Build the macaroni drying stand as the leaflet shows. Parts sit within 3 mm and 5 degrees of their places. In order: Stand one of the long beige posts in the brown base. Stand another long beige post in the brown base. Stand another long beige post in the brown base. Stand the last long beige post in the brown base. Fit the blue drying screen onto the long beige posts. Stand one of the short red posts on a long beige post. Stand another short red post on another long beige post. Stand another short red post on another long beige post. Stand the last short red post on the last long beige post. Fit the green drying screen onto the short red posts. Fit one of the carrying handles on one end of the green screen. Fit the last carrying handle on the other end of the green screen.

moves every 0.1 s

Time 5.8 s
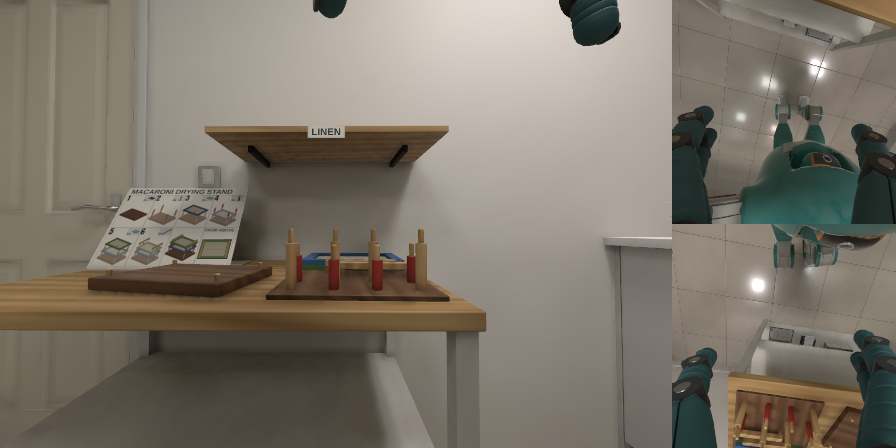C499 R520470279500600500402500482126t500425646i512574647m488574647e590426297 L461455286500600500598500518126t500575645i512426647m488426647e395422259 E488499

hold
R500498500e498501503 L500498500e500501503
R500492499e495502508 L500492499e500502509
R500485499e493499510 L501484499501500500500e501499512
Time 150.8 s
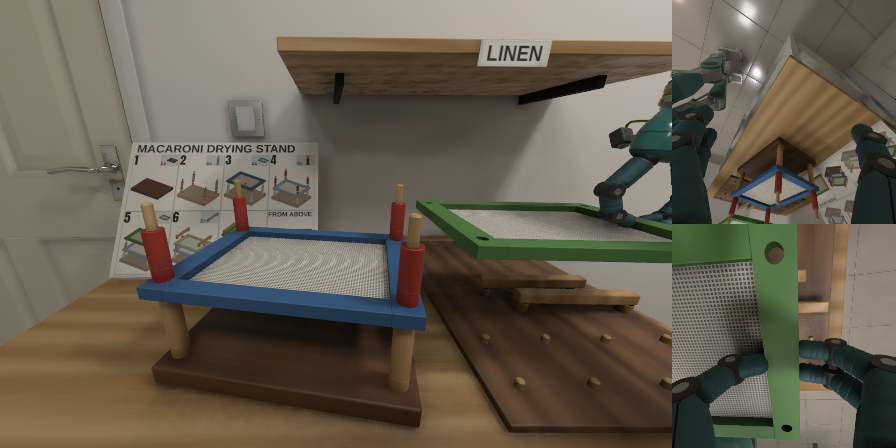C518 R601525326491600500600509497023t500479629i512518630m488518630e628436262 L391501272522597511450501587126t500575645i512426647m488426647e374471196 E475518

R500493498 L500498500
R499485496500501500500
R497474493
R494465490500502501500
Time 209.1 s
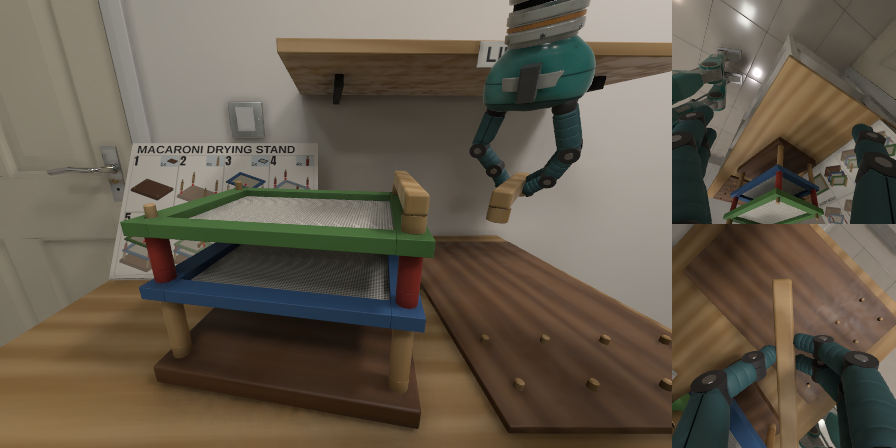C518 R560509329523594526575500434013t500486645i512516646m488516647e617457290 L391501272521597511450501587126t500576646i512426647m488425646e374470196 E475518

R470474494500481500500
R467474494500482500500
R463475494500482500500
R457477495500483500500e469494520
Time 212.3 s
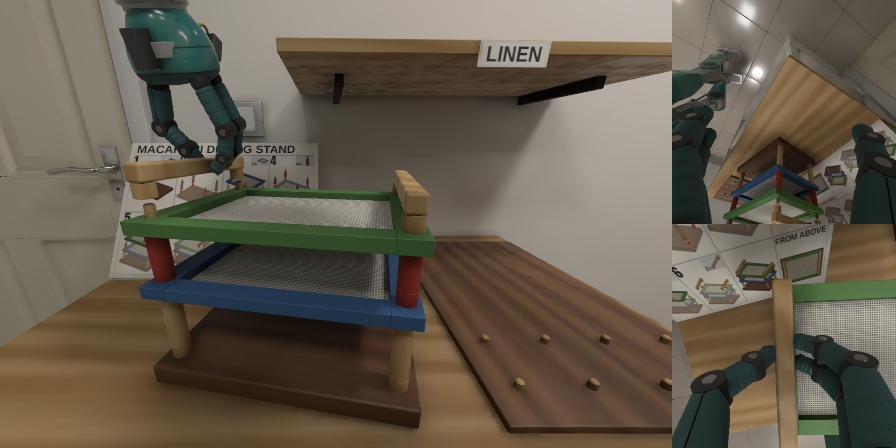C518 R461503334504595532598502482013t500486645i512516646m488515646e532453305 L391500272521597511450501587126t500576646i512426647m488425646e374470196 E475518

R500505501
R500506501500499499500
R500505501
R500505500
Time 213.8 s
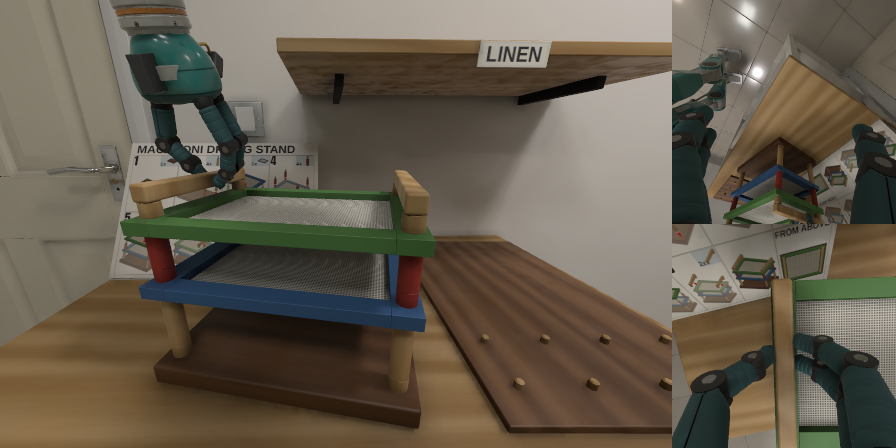C518 R461508334505595532599501483013t500485645i512515646m488515646e531455306 L391500272521597511450501587126t500576646i512426647m488425646e374470196 E475518

hold
Rt500508497i500494498m500493498
Rt500501500i500499500m500499500
Rt500499500i500501500m500501500
Rt500498500i500503500m500503500
Rt500497500i500504500m500504500
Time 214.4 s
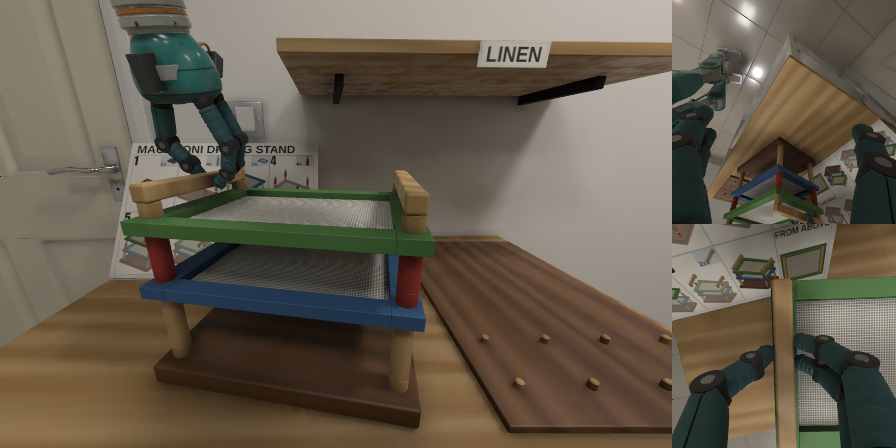C518 R461508334505595532599501483017t500483646i512517646m488517647e531455306 L391500272521597511450501587126t500576646i512426647m488425646e374470196 E475518

Rt500492500i500508500m500507500
Rt500485500i500514501m500513500
Ri500511501
Ri500507500
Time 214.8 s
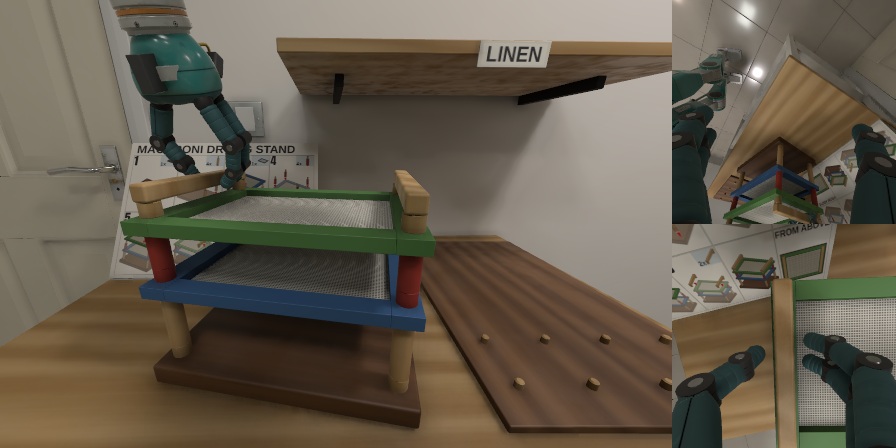C518 R461508334505595532599501483036t500473646i512526647m488525647e531455306 L391500272521597511450501587126t500576646i512426647m488425646e374470196 E475518

hold
hold
hold
R500496500
R500486500
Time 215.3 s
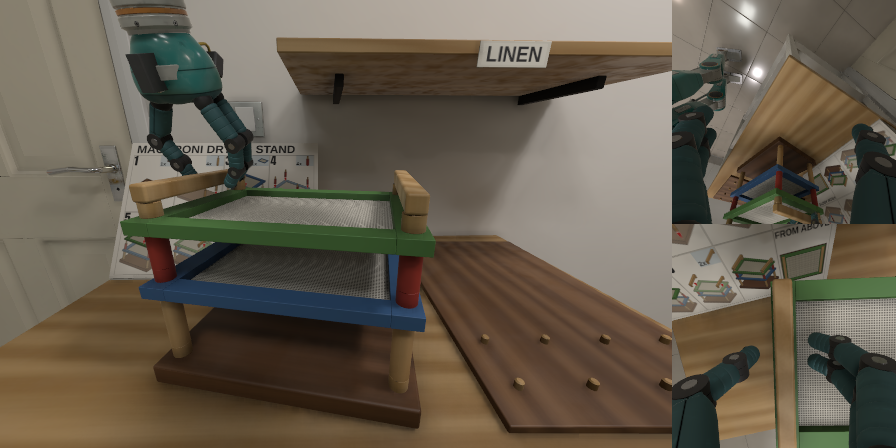C518 R461507334505595532599501483046t500468646i512531646m488531647e531455306 L391500272521597511450501587126t500576646i512426647m488425646e374470196 E475518

R500474499
R501464496
R505464486
R510475471
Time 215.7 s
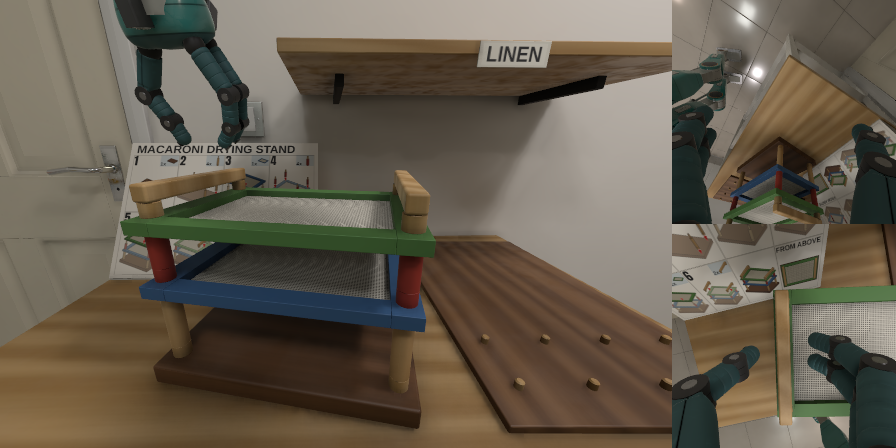C518 R462493331504595532599501483046t500468646i512531646m488531647e532448304 L391500272521597512450500587126t500576646i512426647m488425646e374470196 E475518

R513487462
R514493462
R512495468e510486498
R508497476e507484496
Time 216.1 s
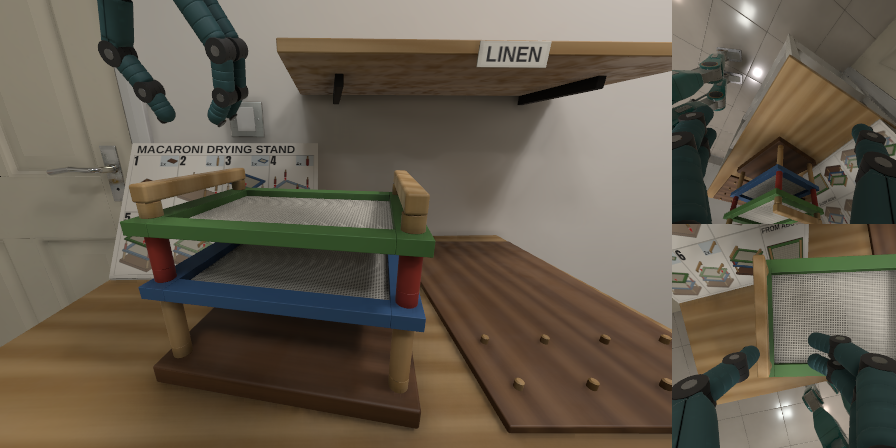C518 R467489315504594532599501483046t500468646i512531646m488531647e537443304 L391500272521597511450501587126t500576646i512426647m488425646e374470196 E475518

R505498485e504490498
L500501500
R500501499500500500500
R500499500
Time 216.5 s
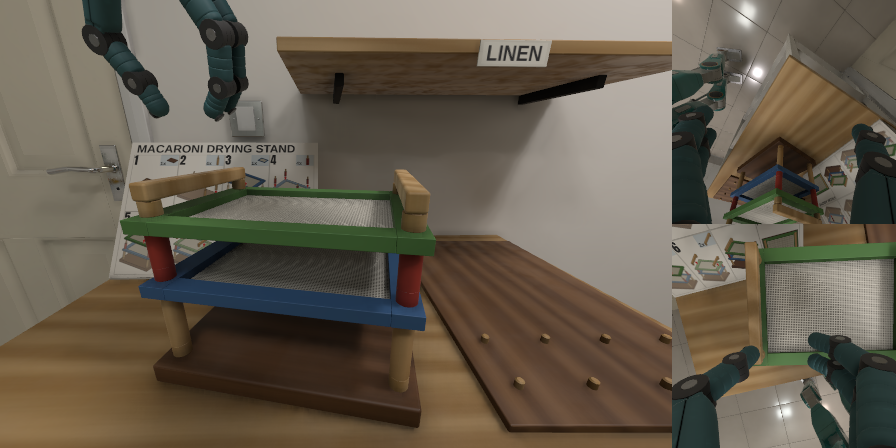C518 R468489311505595532599501483046t500468646i512531646m488531647e538440304 L391500272521597511450501587126t500576646i512426647m488425646e374470196 E475518

hold
hold
hold
hold
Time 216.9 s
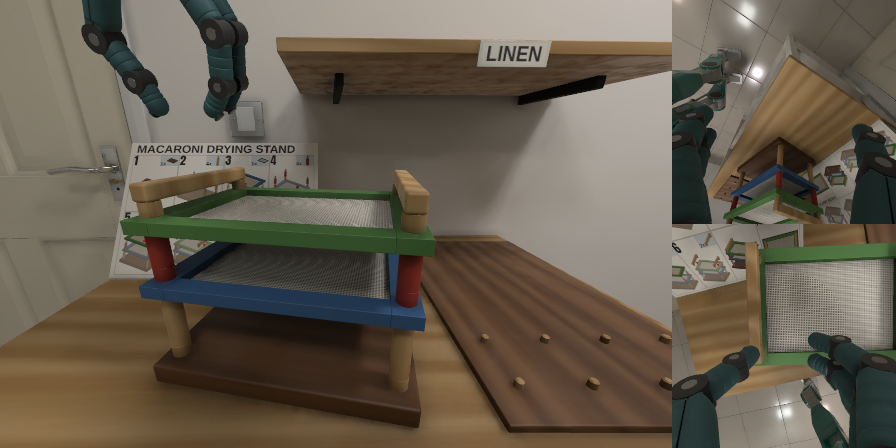C518 R468489311504594532599501483046t500468646i512531646m488531647e539440304 L391500272521597512450500587126t500576646i512426647m488425646e374470196 E475518

hold
hold
hold
hold
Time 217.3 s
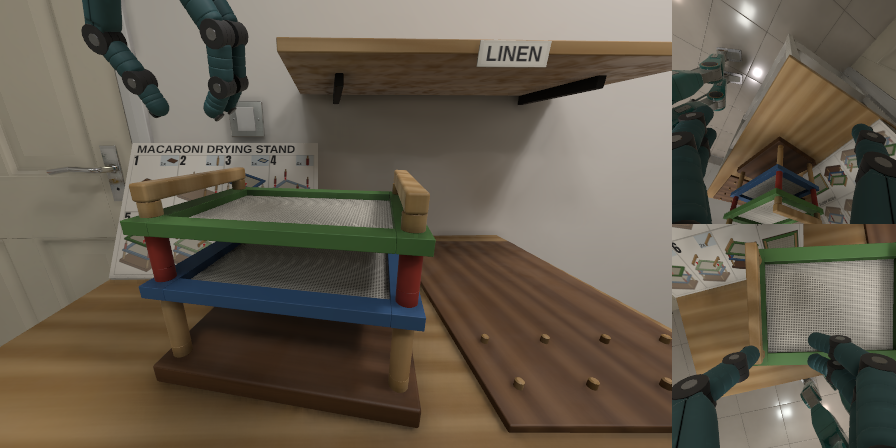C518 R468489311504595532599501483046t500468646i512531646m488531647e539440304 L391500272521597511450501587126t500576646i512426647m488425646e374470196 E475518

done
